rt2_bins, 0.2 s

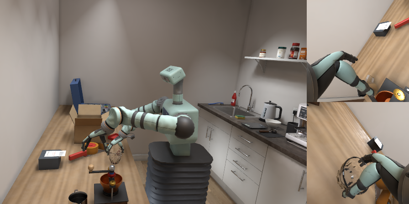R 403 -29 73, -5 -1 -100, 97 25 -5, 81, tips 13 -10 102, 18 90 102, 3 86 105. L 499 365 279, 0 0 -100, -99 17 0, 81, tips 13 12 103, 18 -89 104, 4 -91 105. Base. Camera 421 1332 733, -17 -96 -21, -98 15 9

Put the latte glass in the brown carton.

0 128 128 128 128 128 128 32 128 128 128 127 127 128 128 126 128 128 128 128 128 128 128 0 128 128 128 128 128 128 128 128 128 128 128 128
